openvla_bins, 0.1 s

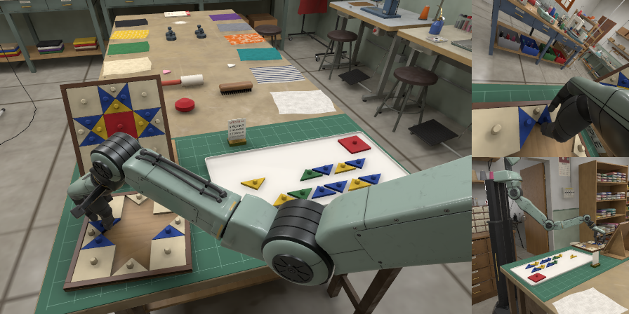R -325 151 689, 0 78 63, -87 -31 39, 14, tips 19 34 149, 20 82 149, 8 51 87, -14 49 79. Base. Camera 583, 0 -78 -63

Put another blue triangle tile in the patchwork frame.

130 122 124 128 129 129 28 128 128 128 128 128 128 128 128 128 128 128 128 128 128 128
